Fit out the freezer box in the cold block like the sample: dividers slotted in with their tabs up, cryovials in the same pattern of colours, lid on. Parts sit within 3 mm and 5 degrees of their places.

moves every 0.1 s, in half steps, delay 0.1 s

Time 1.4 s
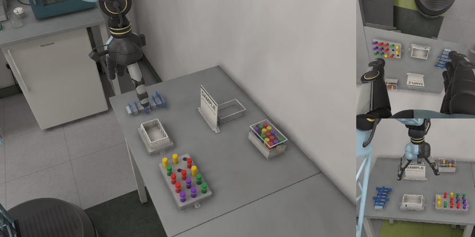C543 R458652450499600500451500587152t500408676i530590678m500590678r470590678e361524431

hold
Ri500503499r500503499
Ri500513494r500513494
Ri500520490r500520490
Ri500528483r500528483
Ri500522485r500522485
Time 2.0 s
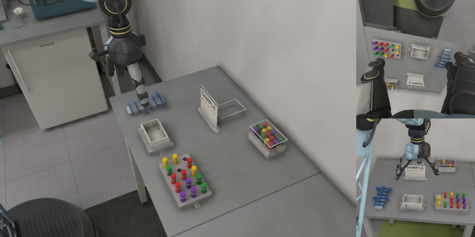C543 R458652450499600500451500587152t500408676i530606671m500590678r470606671e361524431

Ri500512491r500512491
Ri500506495r500506495
Ri500503497r500503497
hold
R499506508500506500500t500504500m500497500
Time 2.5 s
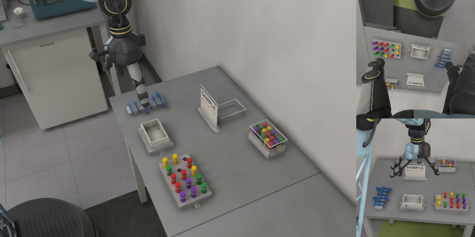C543 R458652450499600500451500587152t500407676i530623658m500590678r470623658e361524431

R499516520502516500500t500507500m500493500
R496528535502526500500t500510500m500490500
R494538545504532499500t500510500m500490500
R493542551504538497500t500510499m500490499
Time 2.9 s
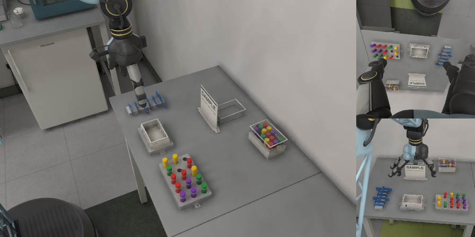C543 R458655454500600501460499592145t500414676i530621660m500583679r470621660e363525432

R493544551504540497500t500508499m500490499
R495544553504538497500t500507500m500490500
R495544553504538499500t500506500m500490500
R495542553504538499500t500507500m500489500
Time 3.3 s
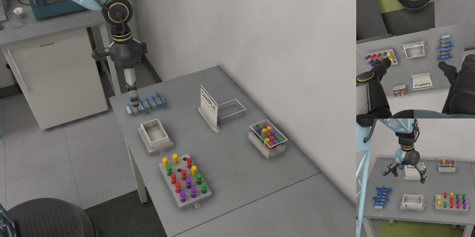C543 R457664465501600503487497599122t500425676i530621660m500570678r470621660e367527437

R495542551504538497500t500507500m500488500
R493542551504538497500t500508500m500488500
R493544551504540497500t500508500m500488500
R493544551504538499500t500509500m500489500
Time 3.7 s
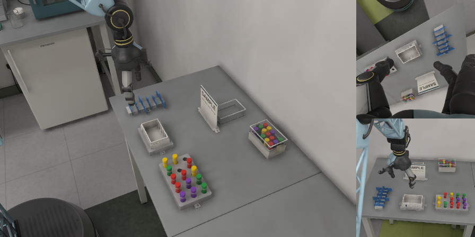C543 R456673476503600504516495599100t500432676i530621660m500556678r470621660e371529443

R495542551504538497500t500509499m500489500
R495542551506538497500t500509499m500489500
R493542553504538497500t500509500m500488500
R493542553504538499500t500509500m500488500
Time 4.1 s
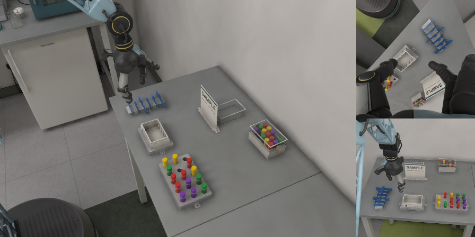C543 R454682487506600506543492590077t500442676i530621660m500543678r470621660e376532450

R493544553504538497500t500510500m500488500
R495544551504540497500t500511500m500488500
R493544551504540497500t500512500m500488500
R493542553504538497500t500512500m500488500
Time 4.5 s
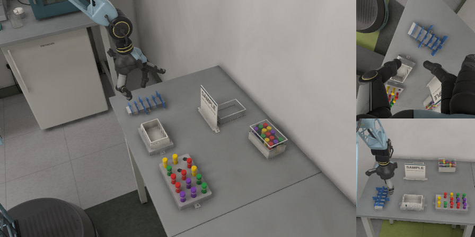C543 R453691498508599506567490574052t500453676i530621660m500528678r470621660e379536461

R493542551504538497500t500512500m500489500
R495546551504538497500t500512500m500495500
R494554549504536497500t500512500m500496500
R497554539504528497500t500512500
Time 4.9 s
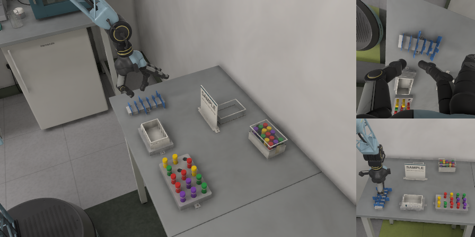C543 R452701509511599505585488551027t500466676i530621660m500516678r470621660e381541474

R497552523502516500500t500512500m500498500
R499536508502508500500
R500516502t500505498i500502498m500490496r500502498
R498502500t500501500i500504497m500499500r500504497
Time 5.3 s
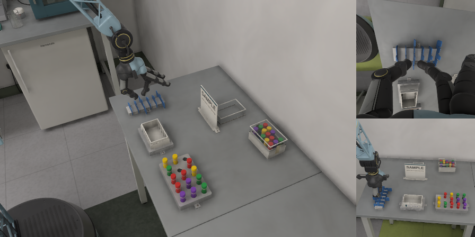C543 R452711514512599505591487538012t500479676i530621660m500514678r470621660e385548482

Rt500503500
Rt500503499i500503497m500497499r500503497
Rt500500501i500502498m500502501r500502498
Rt500502501
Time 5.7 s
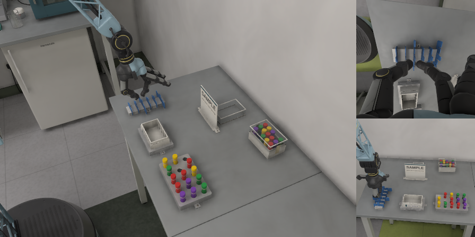C543 R452711515513599506591486538006t500482675i530624658m500511678r470624658e385548482

Rt500503499i500498501m500497498r500498501
Rt500502500i500501500m500502500r500501500
hold
hold
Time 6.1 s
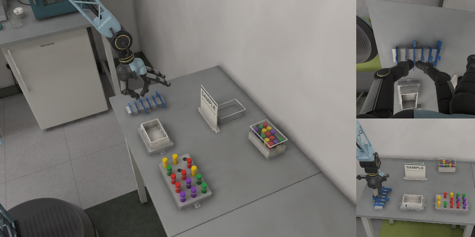C543 R452711515513599506591486538002t500484675i530623658m500510677r470623658e385548482

R502504500
R504510499500502500500
R504522499
R502530500
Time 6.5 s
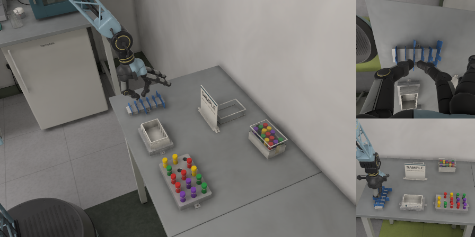C543 R452712514513599506592486538006t500484676i530625656m500513678r470625656e385548483

R500532500
R498526498
R498514500
hold
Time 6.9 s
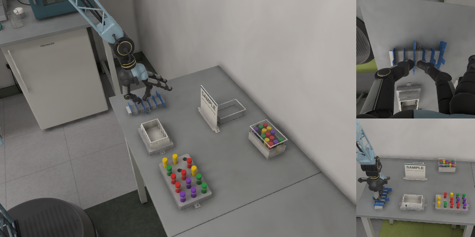C543 R452718515513599505592486537004t500486675i530625656m500513678r470625656e389552484

R498504498
Rt500499501m500499500
Rt500502501m500496500
hold
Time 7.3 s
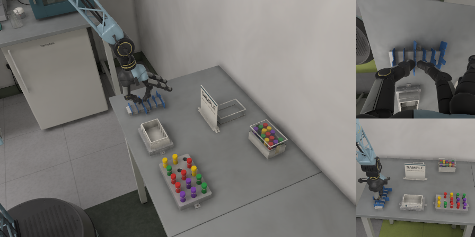C543 R452719515513599505592486537002t500487675i530625656m500513678r470625656e389552485

Rt500499501m500499500
Rt500500499i500498502m500496498r500498502
Rt500504498i500494505m500490495r500494505
R498500500t500507497i500493506m500486494r500493506
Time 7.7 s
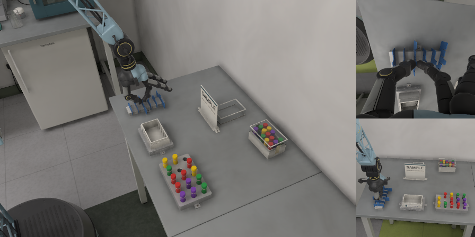C543 R452719514513599506592486537000t500489675i530625657m500511678r470625657e389552485

R498488500i500492506r500492506
R500470500i500492506r500492506
R502444498t500507497i500492506r500492506
R505426489i500492505r500492505
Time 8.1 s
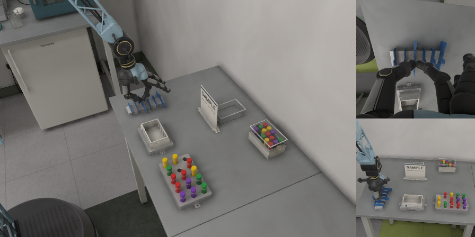C543 R452716514513599505592486537000t500489675i530616664m500510677r470616664e387551484

R515430460498500500500i500492505r500492505
R529450426496500499500i500492505r500492505
R540474404496500499500i500492505r500492505
R541490396496500499500i500492505r500492505
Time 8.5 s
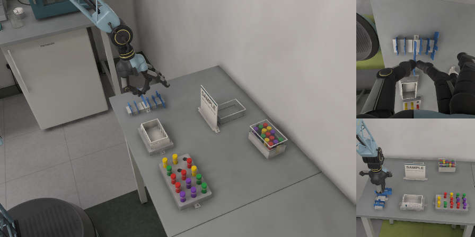C543 R456702504514599504592486538000t500489675i530605671m500510677r470605671e382542474

R541498394496500499500i500492504r500492504
R541502394494500499500
R541502396494500499500
R539504400496500499500
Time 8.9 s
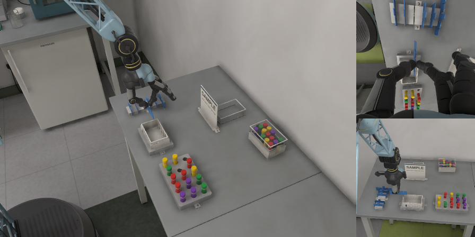C543 R464702485514599501591486538000t500489675i530597675m500510677r470597676e386542466

R530510421496500499500
R519516447
R507512479
R501504494
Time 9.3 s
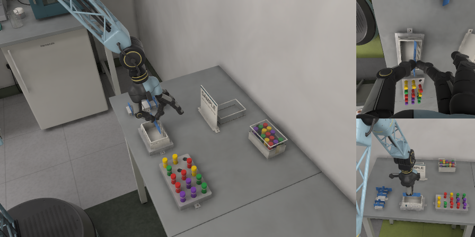C543 R470704468515599499591487539000t500489675i530596676m500510677r470596676e391544459

hold
hold
R500502502
R502504502
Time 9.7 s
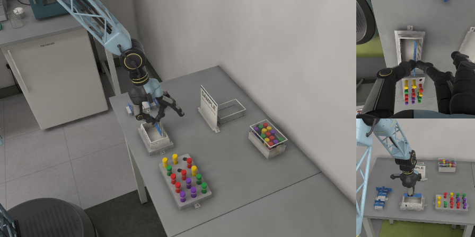C543 R470704467515599499591487539000t500489675i530596676m500510677r470596676e391544458

R500512500
R500516500
R500514500
R500508502
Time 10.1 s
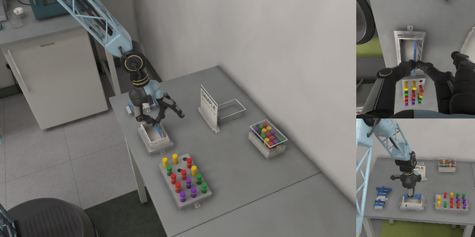C543 R470707467515599498591487539000t500489675i530596676m500510677r470596676e393545459

R498506502504500501500
R498506502508500503500
R501508496510500503500
R503514494508500503500
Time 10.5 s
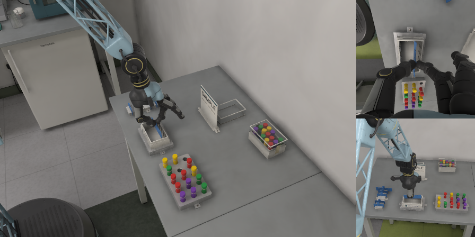C543 R470708468514599501591487538000t500489675i530596676m500510677r470596676e394546456

R501528496
R500538498
R500526500502500500500
hold
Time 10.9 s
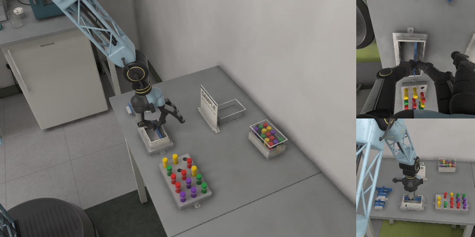C543 R470714467513599505592487538000t500489675i530596676m500510677r470596676e399549452

R500500498
hold
hold
R500498500
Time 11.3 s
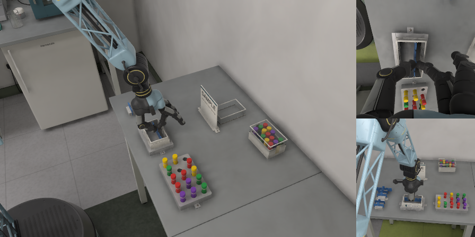C543 R471715467513599505592486538000t500489675i530596676m500510677r470596676e400550451

hold
R500498500
R500498500
hold
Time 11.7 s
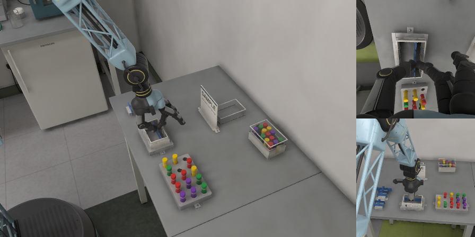C543 R471715467513599505592486538000t500489675i530596676m500510677r470596676e399550451

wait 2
Rt500504499i500499500m500494498r500499500
Rt500499500i500499500m500499500r500499500
Ri500501500m500501500r500501500
Ri500501500r500501500
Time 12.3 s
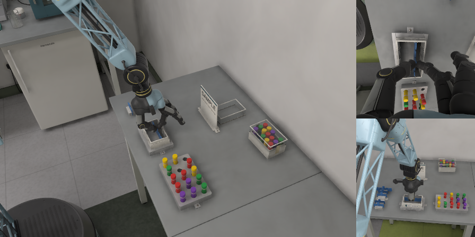C543 R471714467513599505592486538000t500488675i530595676m500511678r470595676e399550451

Rt500499499m500501499
Rt500499500
Rt500497500m500502500
Rt500498500
Ri500505497r500505497
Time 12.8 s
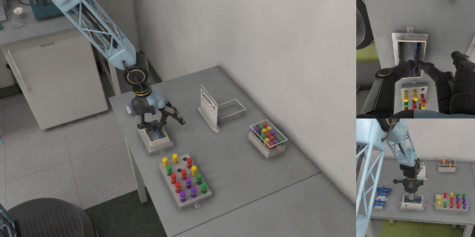C543 R471714467513599505592486538003t500486675i530596676m500513677r470596676e399550451

Rt500498500i500516491m500501500r500516491
Rt500498501i500517490m500501500r500517490
Rt500498501i500516490m500501500r500516490
Rt500498501i500514490r500514490
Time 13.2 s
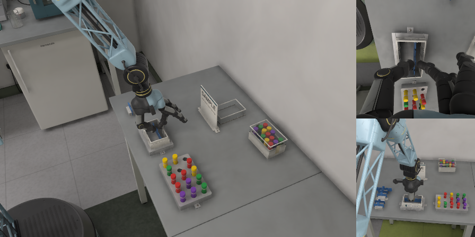C543 R471714467513599505592486538006t500485675i530609669m500514677r470609669e399550451

Ri500511492m500501501r500511492
Ri500507494r500507494
R500502500
Ri500503497r500503497
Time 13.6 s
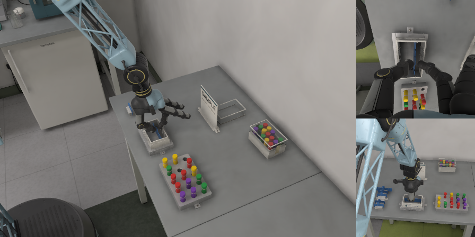C543 R471714467513599505592486538008t500483676i530623659m500515678r470623659e399550451

hold
hold
R500480500
R499462506t500501500i500503497m500499499r500503497
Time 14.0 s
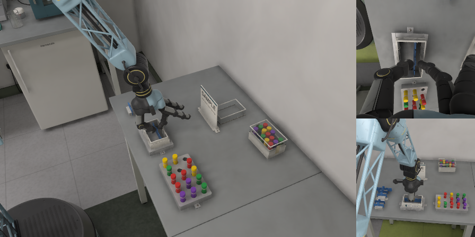C543 R471715467513599505592486538008t500483676i530622659m500515678r470622659e400550451

R500462530t500502499i500502498m500495498r500502498
R500476563t500501500i500503497m500499500r500503497
R502490591t500502499i500502498m500497499r500502498
R502496605t500504499i500499500m500494498r500499500
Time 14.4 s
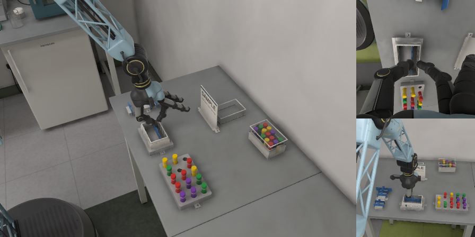C543 R471708473513599506592486538005t500484675i530621660m500512677r470621660e395547455

R500500609t500500501i500505496m500501501r500505496
R500500611t500499501i500503497m500503501r500503497
R500500609i500503497r500503497
R500500609i500505496r500505496
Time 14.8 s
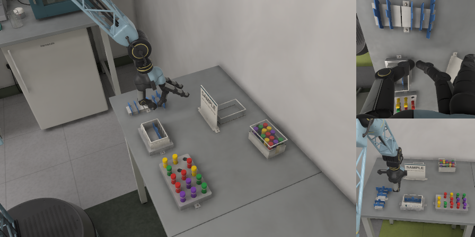C543 R471708495513599505592486538003t500485676i530620661m500512678r470620661e394549469

R502504609i500503497r500505496
R501508601i500503497
R501520568i500505496r500504496
R501528538r500502498
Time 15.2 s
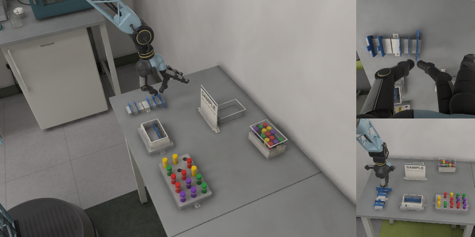C543 R471709518513599505592486538005t500485676i530618662m500513678r470623659e393554482

R500524512
Ri500505496
hold
Ri500502498
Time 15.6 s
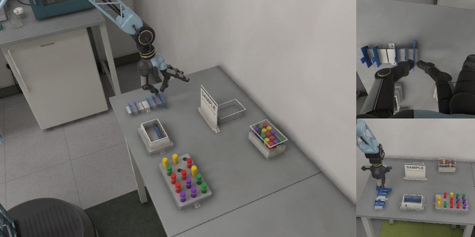C543 R471713523513599505592486538005t500485676i530623659m500514678r470625657e394558486

R500502500
R500512500
R500524500
R502530500
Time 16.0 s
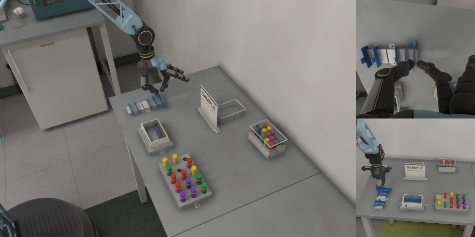C543 R471713523513599505592486538005t500485676i530625657m500514678r470625657e394558486

R502526500
R502514500
hold
R498504498t500497501
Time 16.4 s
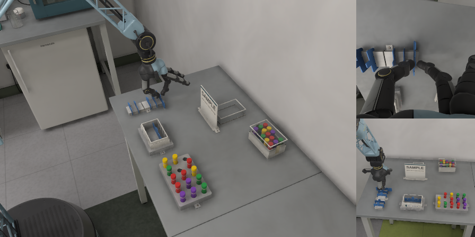C543 R472718523513599505592486538004t500487675i530625657m500514678r470625657e397561488

Rt500500501m500499500
Rt500503501m500496500
Rt500503501
Rt500503501m500495500
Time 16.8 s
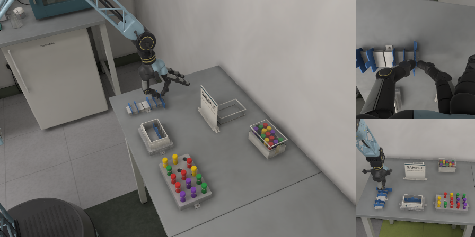C543 R472719523513599505592486538001t500488675i530625657m500513678r470625657e397561488

Rt500501499i500499501m500495498r500499501
Rt500504497i500494505m500490495r500494505
R500498500t500507496i500493506m500486493r500493506
R500486500i500493506r500492506
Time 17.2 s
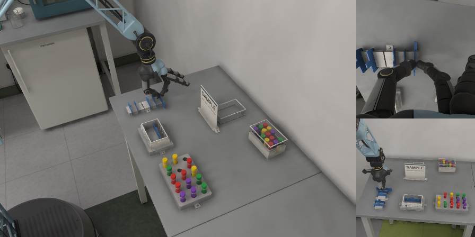C543 R472719523513599505592486538000t500490675i530623658m500511678r470623658e397561488

R500470500t500508496i500492506r500492506
R500446498i500492506r500492506
R499430492t500508497i500492506r500492505
R497428464498500500500i500492505r500492505
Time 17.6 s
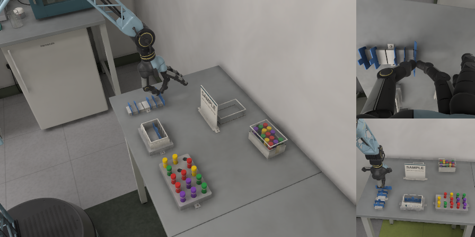C543 R471713523513599505592486538000t500490675i530614666m500510677r470613666e394558486

R493444432i500492505r500492505
R490468409498500500500r500492505
R489488399496500499500i500494503r500492505
R488500395
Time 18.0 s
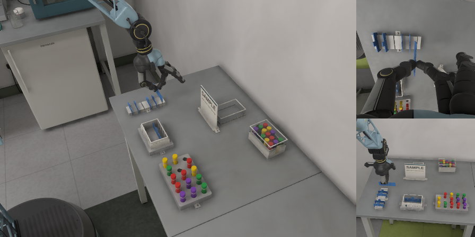C543 R470701510514599504591486538000t500490675i530605672m500510677r470604672e389548477

R488500393496500499500i500495502
R490500390496500499500i500495502r500499500
R488500393496500499500
R488502397496500501500i500496502
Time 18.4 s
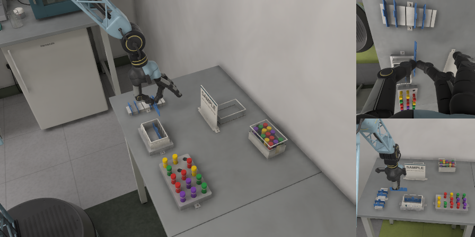C543 R468701488515599502591485538000t500490675i530598675m500510677r470598675e387543467

R491502400496500501500r500498501
R492510422496500501500
R493516450
R497512478
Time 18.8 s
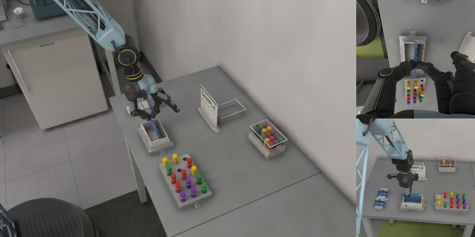C543 R465702468515599500591486539000t500490675i530595676m500510677r470597676e388541457

hold
hold
hold
R500506502
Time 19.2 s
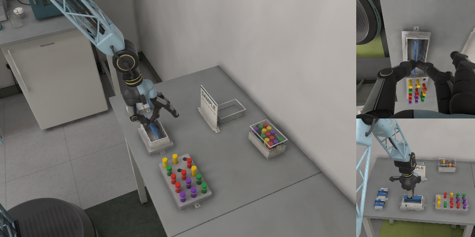C543 R465704465515599499591486539000t500490675i530594677m500510677r470596676e388541456

R498512502
R498516502
R500516500
R500514500500500498500
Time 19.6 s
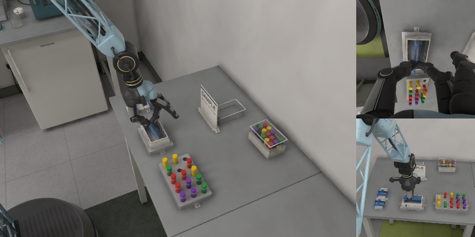C543 R465706466515599499591487539000t500490675i530594677m500510677r470596676e390543457

R500510500
R498506502504500501500
R498504502506500503500
R501508496509500505500
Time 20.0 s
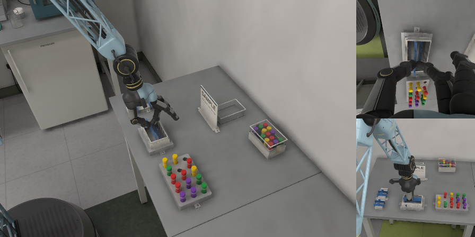C543 R465708466515599501591486539000t500490675i530594677m500510677r470596676e392544455

R501516496508500503500
R501524494506500501500
R502528498
R500518500
